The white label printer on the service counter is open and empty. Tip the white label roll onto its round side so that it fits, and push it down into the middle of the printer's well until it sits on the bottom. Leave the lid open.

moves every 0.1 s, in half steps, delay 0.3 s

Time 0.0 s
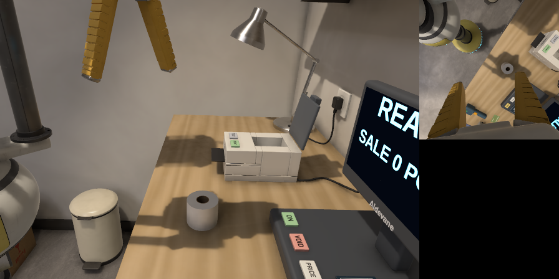C524 R469524366500600500570500571111e361435368

hold
R506512508497502499500
R515528520494504496500
R527550532489508494500
R535568542485512489500
R540580548482514488500
R539582546479514487500
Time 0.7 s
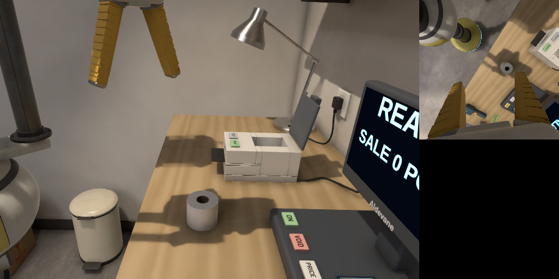C524 R472529370502600495572502569111e365435368

R541584546479516485500
R543588545476516484500
R542588539476518484500
R539586531476520484500
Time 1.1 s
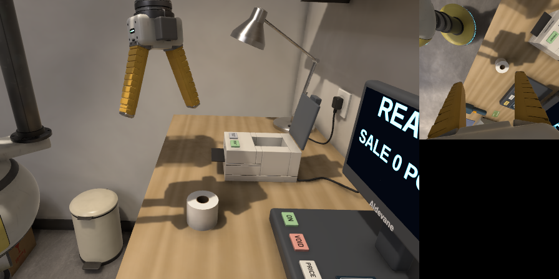C524 R481547380510597479580505560111e380436371

R536584524473520483500
R533576516473518483500
R527570508473520483500
R523562497474520485500
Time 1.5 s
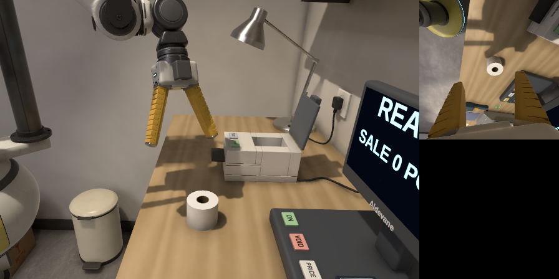C524 R490566386517589458588505547111e402444383

R518552492477518486500
R512540488480514489500
R507528486483512490500
R506520489488508492500
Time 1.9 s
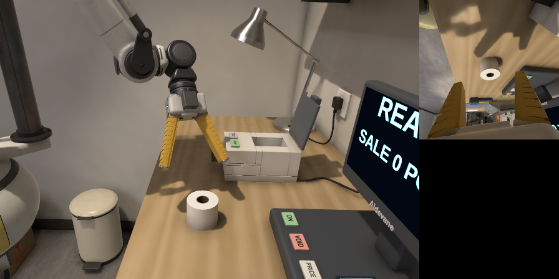C524 R495580387520577440594502533111e419456394

R504512494492506497500
R501504497497502499500
hold
R497500499
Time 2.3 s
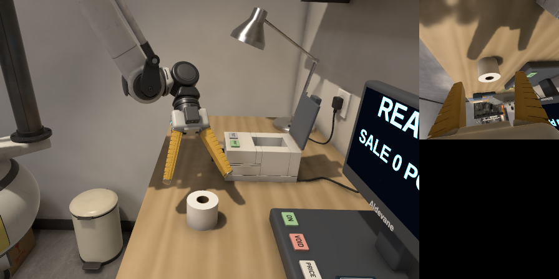C524 R496585384519570431596500527111e425463399

R500500500500500500496
R503510492
R507524480500500500490
R509536470
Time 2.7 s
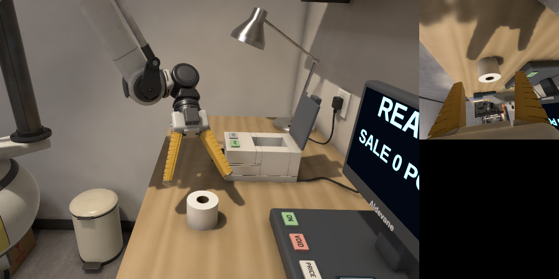C524 R496585384519570431596500527111e425463399

R509542466500500500496
R508540466
R507536471
R508528477
